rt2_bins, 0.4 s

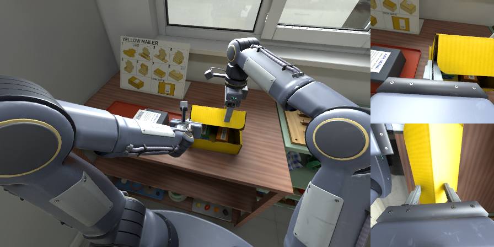R 502 9 185, -7 -1 -100, 99 13 -7, 60. L 464 146 126, 83 10 -54, 11 -99 -1, 2. Base. Head 18 48. Camera 47 25 598, 63 21 -74, 32 -95 0

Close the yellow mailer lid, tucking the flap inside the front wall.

0 128 128 128 128 128 128 115 129 127 128 129 128 132 214 128 128 128 128 128
